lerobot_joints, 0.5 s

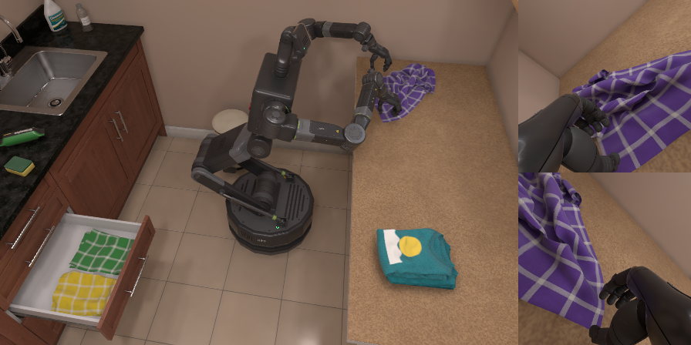R joints 86 -5 -71 80 37 -91 62, 545 149 865, 1 0 -100, 98 22 1, 39, tips 15 20 125, 21 74 125, 4 74 125, -13 74 122, -28 77 109. L joints 61 83 -38 112 71 -68 29, 500 418 915, 7 0 -100, -100 -1 -7, 40, tips 15 -20 124, 21 -74 126, 4 -74 125, -13 -75 122, -28 -77 110. Torso joints 179. Base. Camera 263 -1389 2130, -15 64 -76, 98 19 -3
{"right_j1.pos": 85.5, "right_j2.pos": -5.1, "right_j3.pos": -70.7, "right_j4.pos": 80.4, "right_j5.pos": 37.3, "right_j6.pos": -90.6, "right_j7.pos": 62.1, "right_grip.pos": 41, "right_thumb_x.pos": 14.8, "right_thumb_y.pos": 19.6, "right_thumb_z.pos": 124.5, "right_index_x.pos": 21.2, "right_index_y.pos": 73.9, "right_index_z.pos": 125.2, "right_middle_x.pos": 3.7, "right_middle_y.pos": 73.9, "right_middle_z.pos": 125.4, "right_ring_x.pos": -12.6, "right_ring_y.pos": 74.5, "right_ring_z.pos": 121.5, "right_little_x.pos": -27.7, "right_little_y.pos": 76.6, "right_little_z.pos": 109.4, "left_j1.pos": 60.8, "left_j2.pos": 82.5, "left_j3.pos": -37.6, "left_j4.pos": 112.0, "left_j5.pos": 71.4, "left_j6.pos": -68.1, "left_j7.pos": 29.3, "left_grip.pos": 41, "left_thumb_x.pos": 14.8, "left_thumb_y.pos": -19.7, "left_thumb_z.pos": 124.2, "left_index_x.pos": 20.9, "left_index_y.pos": -74.5, "left_index_z.pos": 125.7, "left_middle_x.pos": 3.9, "left_middle_y.pos": -74.4, "left_middle_z.pos": 125.1, "left_ring_x.pos": -12.9, "left_ring_y.pos": -75.0, "left_ring_z.pos": 121.9, "left_little_x.pos": -27.7, "left_little_y.pos": -76.9, "left_little_z.pos": 109.6, "t1.pos": 179.2, "forward.pos": 0.0, "left.pos": 0.0, "turn_left.pos": 0.0}

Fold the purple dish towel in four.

{"right_j1.pos": 87.6, "right_j2.pos": -3.2, "right_j3.pos": -75.6, "right_j4.pos": 81.2, "right_j5.pos": 41.1, "right_j6.pos": -86.0, "right_j7.pos": 63.6, "right_grip.pos": 42, "right_thumb_x.pos": 14.8, "right_thumb_y.pos": 18.8, "right_thumb_z.pos": 124.5, "right_index_x.pos": 21.2, "right_index_y.pos": 74.7, "right_index_z.pos": 125.2, "right_middle_x.pos": 3.7, "right_middle_y.pos": 74.6, "right_middle_z.pos": 125.3, "right_ring_x.pos": -12.6, "right_ring_y.pos": 75.3, "right_ring_z.pos": 121.5, "right_little_x.pos": -27.7, "right_little_y.pos": 77.6, "right_little_z.pos": 109.4, "left_j1.pos": 54.2, "left_j2.pos": 86.8, "left_j3.pos": -41.7, "left_j4.pos": 108.8, "left_j5.pos": 71.7, "left_j6.pos": -59.0, "left_j7.pos": 28.1, "left_grip.pos": 42, "left_thumb_x.pos": 14.8, "left_thumb_y.pos": -18.8, "left_thumb_z.pos": 124.2, "left_index_x.pos": 21.3, "left_index_y.pos": -74.4, "left_index_z.pos": 125.2, "left_middle_x.pos": 3.9, "left_middle_y.pos": -75.2, "left_middle_z.pos": 125.1, "left_ring_x.pos": -12.9, "left_ring_y.pos": -75.1, "left_ring_z.pos": 121.9, "left_little_x.pos": -27.7, "left_little_y.pos": -77.7, "left_little_z.pos": 109.6, "t1.pos": 180.0, "forward.pos": 0.0, "left.pos": 0.0, "turn_left.pos": 0.0}
